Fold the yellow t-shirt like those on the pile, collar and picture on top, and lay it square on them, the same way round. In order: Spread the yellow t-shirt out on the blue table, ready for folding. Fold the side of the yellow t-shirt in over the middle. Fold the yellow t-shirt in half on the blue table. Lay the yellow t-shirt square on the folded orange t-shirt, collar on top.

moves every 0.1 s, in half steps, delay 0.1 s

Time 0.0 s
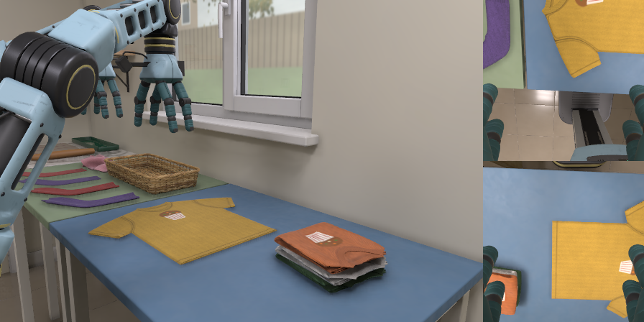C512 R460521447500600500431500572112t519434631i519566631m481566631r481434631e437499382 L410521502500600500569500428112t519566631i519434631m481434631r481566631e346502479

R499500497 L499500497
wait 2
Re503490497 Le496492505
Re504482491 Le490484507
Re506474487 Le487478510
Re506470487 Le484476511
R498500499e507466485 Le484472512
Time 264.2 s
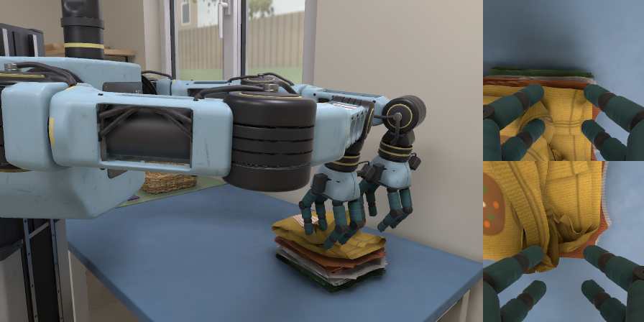C512 R540569420492599514554516417034t518475631i519525631m481525631r481475631e506513347 L572569441491599514554516418034t519525631i519475631m481475631r481525631e510509473

R504490491490498493500 L504488491490498493500
R504486491492498494500 L504486491490498493500
R505484489492500494500 L502484490490500493500
R505480489492500494500 L501480492492500494500
R502480490491500496500 L501478492492500494500
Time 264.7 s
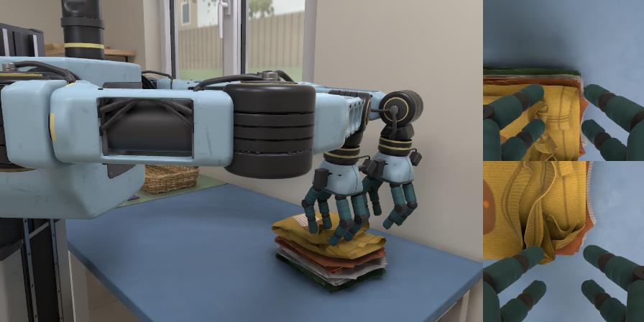C512 R542567418496600508555509417034t518475631i519525631m481525631r481475631e506511348 L573567439496600507555508417034t519525631i519475631m481475631r481525631e510508476

R501478492491498496500 L501478494492500494500
R501478492492498494500 L501478494493500497500
R502480495494500495500 L500480496493498497500
R502482495495500496500 L500482496
hold
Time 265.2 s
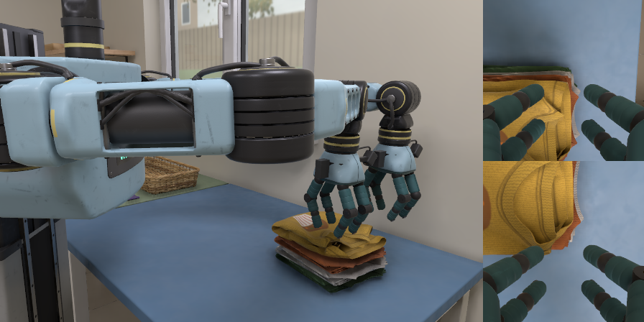C512 R543563416499600501556502417034t518475631i519525631m481525631r481475631e506508349 L574563437499600501556502417034t519525631i519475631m481475631r481525631e510507479

hold
hold
hold
R495500502i500499500 L494502504t500499500i500501500m500501500r500499501
R494502504t500501500i500498500m500498500r500501500 L492504508r500500501
R493504506i500499500m500499500 L489508510t500495499i500506499m500506499r500495499
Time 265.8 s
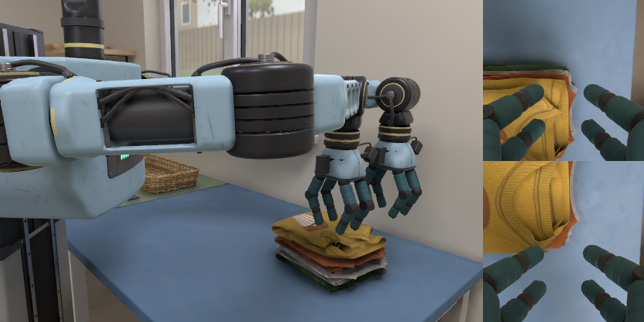C512 R543561416500600500556500417033t518475631i519525631m481525631r481475631e506507349 L574562437500600500556500417034t519525631i519475631m481475631r481525631e510506479

R493506506i500499500 L487508514t500497500i500502500m500503500r500497500
R493506506 L485510513t500495499i500506499m500506499r500493499
R493508506500498500500t500501500i500498500m500498500r500501500 L487512514t499500500i500501500m500501500r500500501
R493508506i500499500m500499500 L487514514t500499500r500499500
R493508506i500499500 L487516514i500501500m500501500r500499500
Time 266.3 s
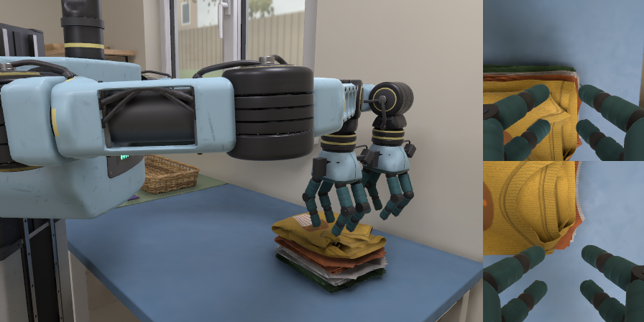C512 R542563417500600500556500417030t518477631i519523631m481523631r481476631e506508350 L572564440500600500556500417025t518521631i519480631m481480631r481521631e509507484

R495508506 L485516513i500500501m500500501r500499500
R495510506 L486516511500498500500i500501500m500501500
R496510505 L489518510t500499500
R496512505i500498500m500498500r500501500 L490520509
R495512502t500501500i500499500m500499500 L492520508
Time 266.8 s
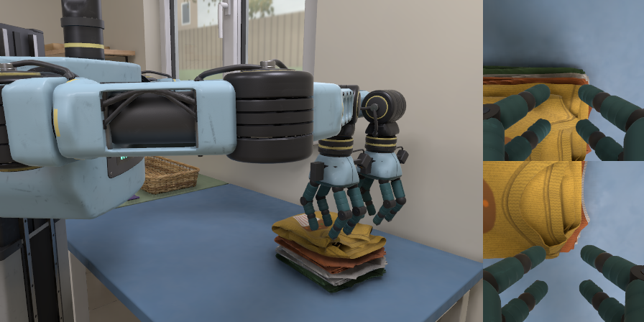C512 R542565419500600500557500418030t518477631i519523631m481523631r481477631e506509351 L570568443500600500557500418023t519520631i519480631m481480631r481520631e509508489

R495512502 L491520505i500501500m500501500r500498500
R495512502 L493520506i500500501r500499500
R497514503 L493520506i500500501
R497514501 L494522504i500499500
R497512501 L494522504
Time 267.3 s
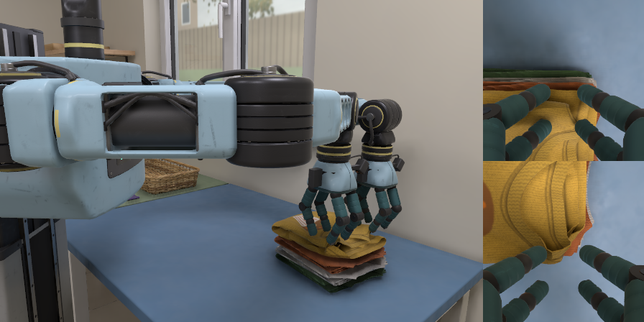C512 R541569420500600500557500418028t518478631i519522631m481522631r481478631e506510351 L569573444500600500557500418023t519520631i519481632m481481631r481519631e508511491

R497512501 L495520502i500500499m500499500
R497510501 L495518502t500499500e501502498
R497510501 L496518500i500501500
R498510499 L496516500
R498510499 L497516501
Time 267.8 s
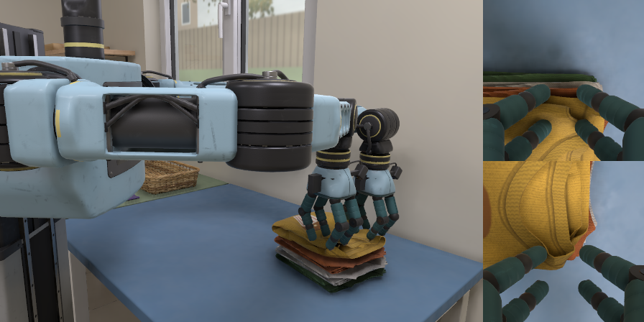C512 R541571420500600500557500418028t518478631i519522631m481522631r481478631e506511352 L568577444500600500557500418022t519519631i519481631m481481631r481519631e508511491

R498508499 L498514499m500500501
L498512499m500499501
hold
Lm500498502
hold
hold
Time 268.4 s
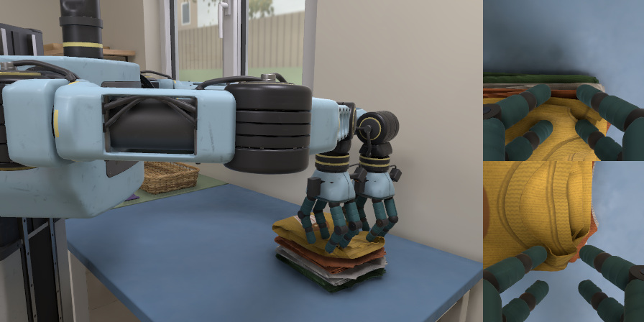C512 R541572420500600500557500418028t518478631i519522631m481522631r481478631e506512352 L568578445499600500557501418021t519519631i519481631m481482630r481519631e508512491

hold
Lm500497503
R501500498
hold
L498512499499500497500m500496503
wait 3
R501500498 Lm500495502
hold
hold
Lm500494502
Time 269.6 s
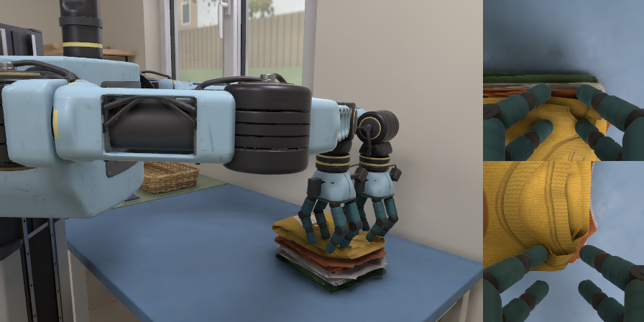C512 R541572420500600500557500418028t518478631i519522631m481522631r481478631e506512352 L568578445499600500557501418021t519519631i519481631m481482631r481519631e508512491

hold
hold
Lm500494503
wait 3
L498512499m500493503
Lr500499500
R498502499 L498508499
R497504501 L498506499
R497506501 L498504499m500493503
R497506501 L497502501
Lr500501500
hold
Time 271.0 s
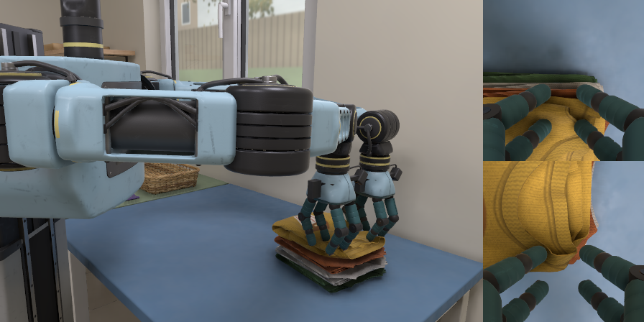C512 R541573420500600500557500418028t518478631i519522631m481522631r481478631e506512352 L568577444499600500557500418021t519519631i519481631m481481632r481518631e508512491

hold
Ri500499500 Li500501500m500500501r500499500
Rt500505499i500491498m500492498r500508498 Lt500496499i500506498m500508498r500494498
Rt500510497i500484495m500484495r500516495 Lt499500500i500501500m500502499r500499500
Rt500514495i500479492m500479492r500521492 L498504499t500499500m500500499
Rt500510497i500486495m500485495r500514495 Lr500501501
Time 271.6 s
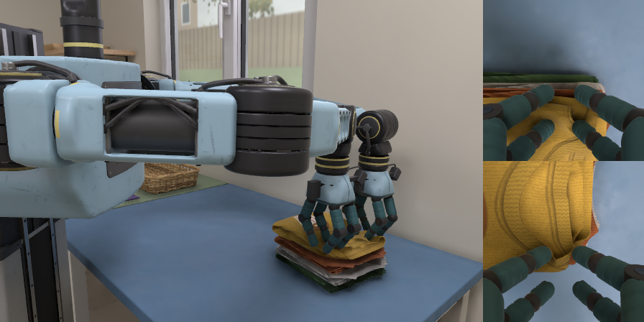C512 R541573420500600500557500418006t518487628i519509628m481510627r481490627e506512352 L568577445500600500557500418018t518518631i519483631m481484631r481517631e508512491

Rt500505499i500493498m500493498r500507498 Lt500499499i500502499m500504499r500498499
Rt500501501i500500501m500500501r500500501 Lt500494498i500509497m500510497r500491497
Rt500499502i500502502m500502502r500498503 Lt500498500i500504499m500503500r500496499
Ri500503502m500503502r500497502 Lt500494499i500509497m500509497r500490497
Ri500503502m500503502r500497502 Lt500503502i500496502m500497502r500503502
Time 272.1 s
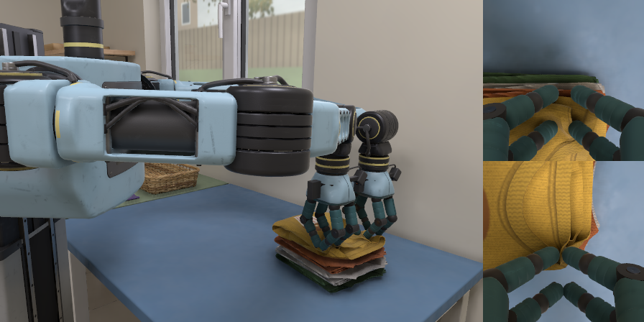C512 R541573420500600500557500418003t518488629i519508628m481508628r481491628e506512352 L568578445500600500557500418009t518514630i519489629m481487630r481512629e508512492

Rt500499501i500503502m500503502r500497502 Lt500502501r500505502
Lt500501500i500498501m500500501r500502501
Rt500498501i500504501m500504501r500496501 Lt500495498i500506498m500506498r500494498
Ri500504501m500504501r500497501 Lt500498500i500502500m500502500r500497500
Lt500494498i500510496m500510496r500490496
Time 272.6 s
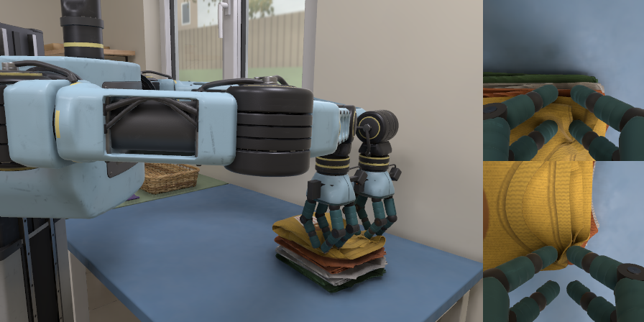C512 R541573420500600500557500418008t518487631i519511630m481511630r481488630e506512352 L568577445500600500557500418007t518512630i519489629m481487630r481511630e508512492

Ri500502501m500502501 Lt500489495i500517492m500519491r500483491
Lt500500501i500501500m500501500r500499500
Rt500502499i500497499m500497499r500503499 Lt500499500i500503500m500506498r500494498
Rt500508497i500488495m500488495r500512495 Lt500503502i500496503m500499501r500501501
Rt500513495i500480491m500480491r500520491 Lt500496498i500506498m500509497r500492497
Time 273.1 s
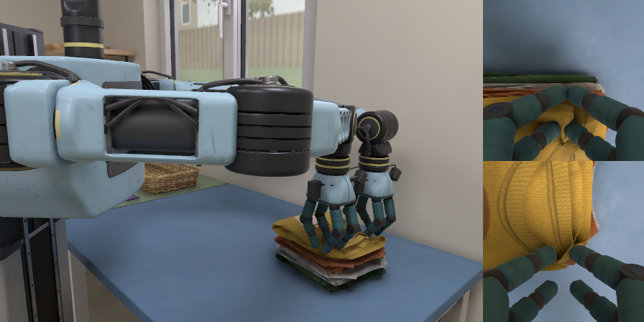C512 R541573420500600500557500418009t518487630i519513631m481513630r481487630e506512352 L568578445500600500557500418000t518509629i519495628m481490629r481508629e508512492

Rt500512495i500481491m500482491r500518491 Lt500501500i500498501m500501500r500500501
Rt500514493i500478488m500480489r500520489 Lt500495498i500506497m500508497r500492497
Lt500501501i500499501m500501500r500499500
Ri500479488 Lt500494498i500510496m500511496r500489495
Rt500513494m500482490r500518490 Lt500488495i500518490m500520490r500480489
Ri500480489r500517490 Lt500501502i500495503m500496502r500503502
Ri500481489m500483490 Lt500498499i500503499m500506498r500494498
Ri500481490m500483491r500516491 Lt500503501i500496502m500497501r500502501
Rt500512494m500484491 Lt500501501i500496502m500501502r500502501
Rt500516492i500476486m500478487r500522487 Lt500498501i500502501m500497501r500497501
Rt500517491i500475484m500477485r500523485 Li500503501m500497501
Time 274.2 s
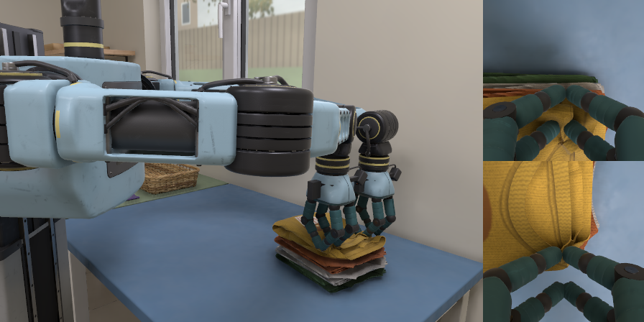C512 R541573420500600500557500418000t518491629i519507629m481506628r481495628e506512352 L568578445500600500557500418001t518510631i519493631m481489630r481509631e508512492

Ri500474484 Lt500495500i500505500
Rt500518491m500476485r500523485 Lt500495500i500505500r500495500
Lt500494500i500506500r500494500
Lt500493499i500506499
Lt500494497i500508496m500504499r500494497
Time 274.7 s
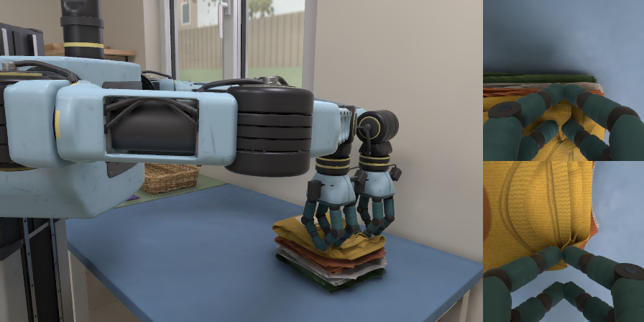C512 R541573420500600500557500418000t518491629i519507629m481505628r481495628e506512352 L568577444500600500557500418000t518507632i519494633m481487630r481506632e508512491

Lt500487493i500520489m500515494r500483490
Lt500480488i500531480m500526487r500473482
Lt500476485i500536474m500532481r500467476
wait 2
Lr500467476
hold
L497500501
R501496498 L497494501502500501500
R501494498502500501500 L498490499
R502494496 L498486499502500501500
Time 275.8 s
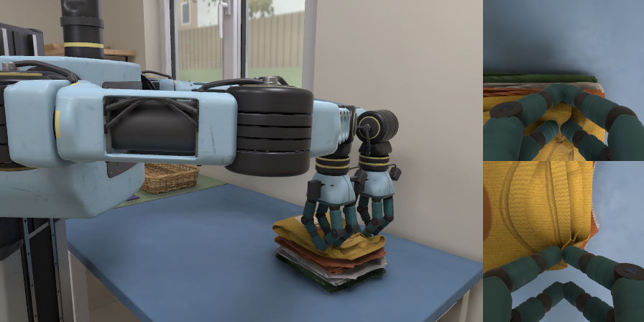C512 R541573420500600500557500418000t518491629i519507629m481505628r481495628e506512352 L568577445500600500557500418000t518504631i519495633m481488630r481504632e508511491

R500494496504500502500 L498484499504500502500
R500492496 L498482499
R501492494503500503500 L499482497504500502500
R502494495503500503500 L499482497504500502500
R503496493505500504500 L499486497505500502500
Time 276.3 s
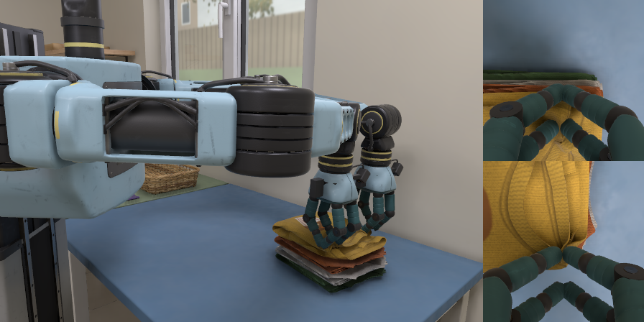C512 R542572419499600502557502418000t518491629i519507629m481505628r481495628e506512351 L568574445499600502557502418000t518504631i519495633m481488630r481504632e508510490

R503498493
R504498491505500502500 L499494497505500504500
R504498491505500502500 L501496498505500504500
R506500492505500502500 L502496496505500504500
R506500492505500502500r500524485 L503498493505500502500
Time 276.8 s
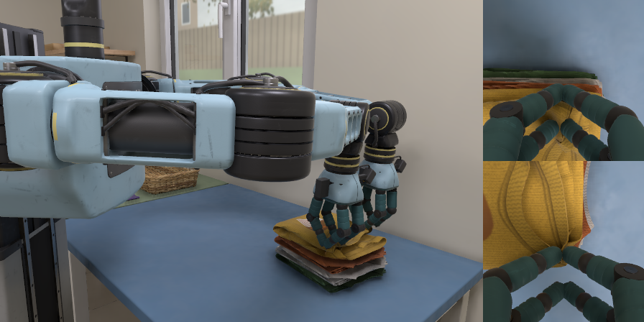C512 R543572418496600506557507418000t518491629i519507629m481505628r481495628e506513349 L569572444496600506557507418000t518504631i519495633m481488630r481504632e509509486

R507500490505500502500 L503498493505500502500
R507500490505500502500i500474483 L503498493505500502500
R507502490 L504498495505500502500r500467476
R507502490503500503500 L503500493
R504502491503500503500 L502500495504500502500
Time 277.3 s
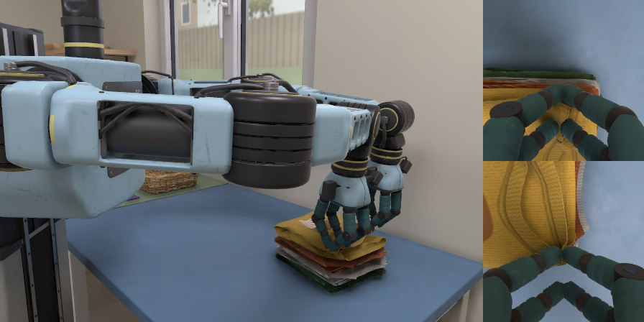C512 R545572416494599509556511418000t518491629i519507629m481505628r481495628e506514347 L570572443493599509557511418000t518504631i519495633m481488630r481504632e510510480

R503502493503500503500 L502500495504500502500
R502502495504500502500 L502498496504500502500
Lm500532481
R499500497
hold
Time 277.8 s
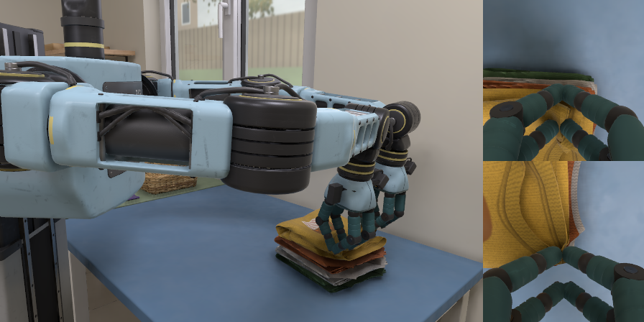C512 R546572415492599512556514418000t518491629i519507629m481505628r481495628e505515346 L571572442492599511556514419000t518504631i519495633m481488630r481504632e510510476

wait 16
R496502498 L496502500502500501500
R496504498502500501500 L496504498
R496504498504500502500 L498506499504500502500
R498504499 L498504499504500502500
R498502499503500503500 L497504501
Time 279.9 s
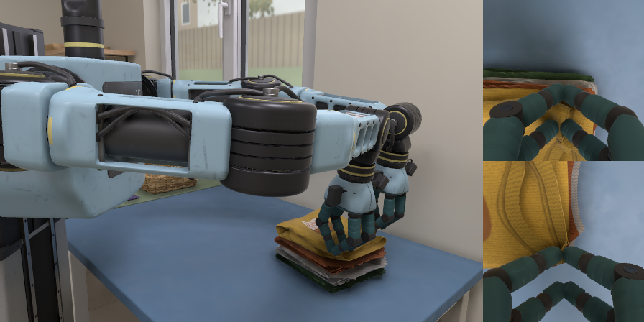C512 R546573415492599513556515419000t518491629i519507629m481505628r481495628e505515345 L571573442491599513556515419000t518504631i519495633m481488630r481504632e510511474

R498502499 L496502498502500501500t500479488i500533478m500529484r500470480
L498502499502500501500i500533477r500469479
R497500501502500501500t500516492i500476486m500479487r500521487 Lt500478487i500534476m500530483r500469478
R498500499t500513494i500481490m500483491r500517491 Lt500485491i500526483m500524488r500476485
Rt500511495i500484492m500486493r500513493 L496498498t500497497i500509494m500512496r500493495
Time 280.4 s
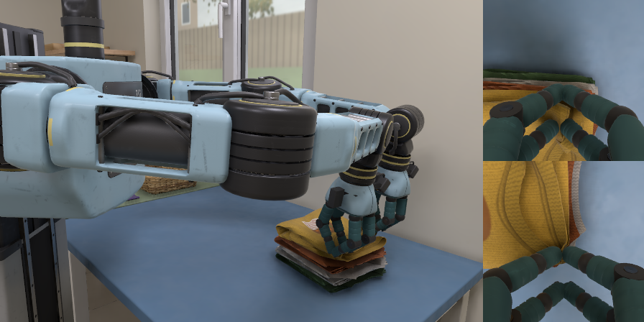C512 R546574415490599514556517419000t518491629i519507629m481505628r481495628e505516346 L571574442490599514556517419000t518504631i519495633m481488630r481504632e510511472

Rt500509497i500487494m500489495r500511495 Lt500505500i500496498m500502500r500505499
Rt500508497i500489495m500491496r500509496 Lt500506500i500494499m500501501r500506499
Rt500507498i500491496m500492497r500507497 Lr500506499
Rt500505498i500492497m500494497r500506497 Li500497500
Rt500504499i500494498m500495498r500504498 Lr500501500
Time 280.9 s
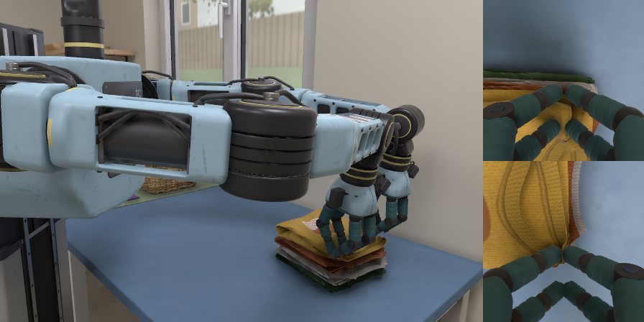C512 R546574415490598514556518419000t518491630i519507629m481506629r481494629e505516345 L571574442491599514556517419004t518511631i519490631m481489631r481511631e510511472

Ri500495498m500496499r500503499 Lt500504500i500496500m500496500r500503500
R498498499t500501500i500498499m500499500r500501500
Rt500497500i500503500m500504501r500496501 Lt500503500
Rt500495501i500507502m500507502r500492502
R498498499t500494501m500507502
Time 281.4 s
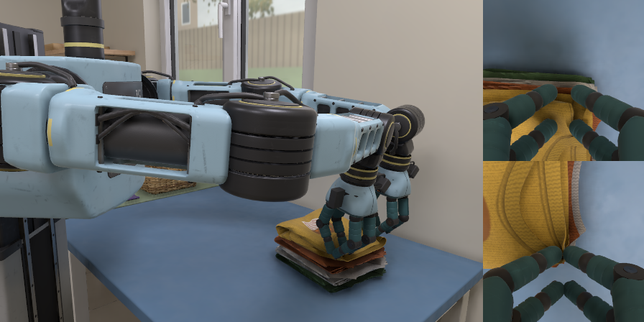C512 R546574415490598514556518419002t518490630i519508630m481508630r481492630e505516345 L571574442491599514556517419012t518515631i519486631m481486631r481514631e510511472

Rt500496501i500505501m500505501
Rt500494500i500506500m500507500r500494500 Lt500504500i500496500m500496500r500504500
R499498497t500496500i500505500r500495500 L498498499
Rt500495500i500505500m500506500r500495500 L498496499t500505500i500494500m500495500r500506500
R499496497t500496500i500505500m500505500r500495500 L497496497t500504500i500495500m500495500r500505500
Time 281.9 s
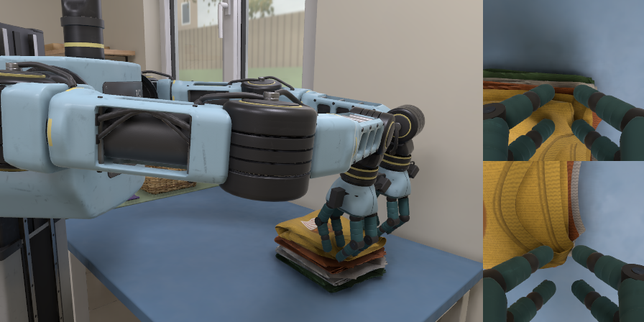C512 R546574414490598514556517419018t518482631i519517631m481517631r481483631e505516345 L572574441491599514556517419019t518518631i519483631m481483631r481517631e510511472

R499496497t500495500i500505500m500505500r500494500 Lt500505500i500495500m500495500r500505500
R499496497i500504500r500496500 L499496497
R500494496499500497500t500497500i500504500m500504500r500496500 L499494497498500499500t500503500i500497500m500497500r500503500
R500492496497500497500 L499490497496500498500
R500488496495500496500t500498500i500503500r500497500 L500488496495500498500t500502500i500497500m500497500r500503500
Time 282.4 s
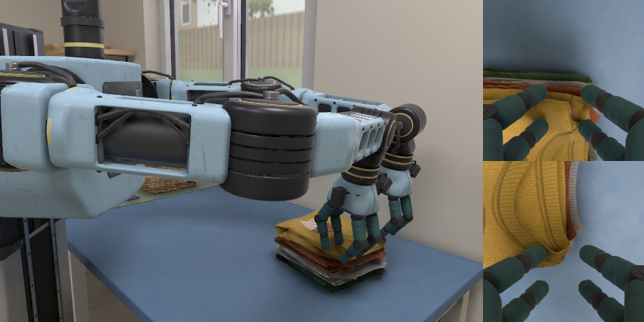C512 R546573414490598514556517419029t518477631i519522631m481523631r481477631e505516345 L572573441491599514556517419029t518523631i519478631m481477632r481523631e510511470

R500486496494500495500 L500484496494500495500r500502500
R500482496492500494500t500498500i500502500m500502500r500498500 L500482496492500494500t500502500i500497500m500497500r500503500
R500480496490500493500 L500480496492500494500
R499478497492500494500t500498500i500502500m500503500r500498500 L500478496492500494500t500502500i500498500m500498500r500502500
R496478498491500496500i500502500 L500478496492500494500
